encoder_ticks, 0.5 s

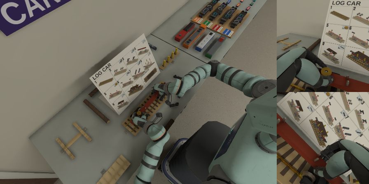R joints 60 37 -54 117 66 -118 113, 492 -67 918, 7 0 -100, 100 1 7, 18, tips 12 24 104, 19 55 106, 5 55 105. L joints 36 43 -45 131 29 -97 153, 490 103 932, 49 -58 -65, -78 -62 -4, 12, tips 13 -22 105, 13 -56 106, 5 -36 62. Torso joints 236. Base. Camera 269 315 1711, 35 -35 -87, -76 -65 -4
2732,2469,1439,3379,2801,705,3336,18,12,24,104,19,55,106,5,55,105,2461,2534,1540,3535,2379,939,3791,12,13,-22,105,13,-56,106,5,-36,62,236,0,0,2048

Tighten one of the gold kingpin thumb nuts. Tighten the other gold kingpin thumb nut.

2730,2469,1437,3376,2799,708,3335,3,15,51,93,17,37,100,5,43,100,2445,2593,1566,3525,2389,1125,3660,0,16,-54,91,19,-23,90,5,-36,59,235,0,0,2048
